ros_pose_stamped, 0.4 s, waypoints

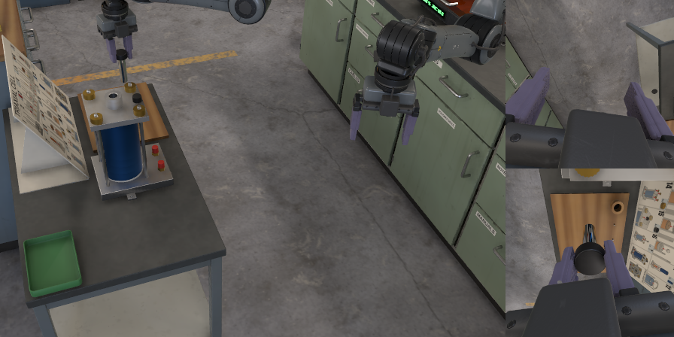R 46 -723 307, 0 0 -100, 61 -80 0, 35. L 461 -55 444, 0 0 -100, 0 -100 0, 94. Base. Camera 1428 -232 1191, -74 -6 -67, -11 99 4
right_pose: {position: {x: 0.0460, y: -0.7229, z: 0.3068}, orientation: {x: 0.947, y: 0.320, z: 0.000, w: 0.002}}
right_gripper: {position: 0.0350}
left_pose: {position: {x: 0.4614, y: -0.0545, z: 0.4436}, orientation: {x: -1.000, y: 0.000, z: 0.000, w: 0.000}}
left_gripper: {position: 0.0940}
base: {forward: 0.0000, left: 0.0000, turn_left: 0.000}

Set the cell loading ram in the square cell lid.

right_pose: {position: {x: 0.1753, y: -0.7088, z: 0.3823}, orientation: {x: 0.947, y: 0.321, z: 0.001, w: 0.001}}
right_gripper: {position: 0.0263}
left_pose: {position: {x: 0.4615, y: -0.0547, z: 0.4437}, orientation: {x: -1.000, y: 0.000, z: 0.000, w: 0.000}}
base: {forward: 0.0000, left: -0.0001, turn_left: 0.000}
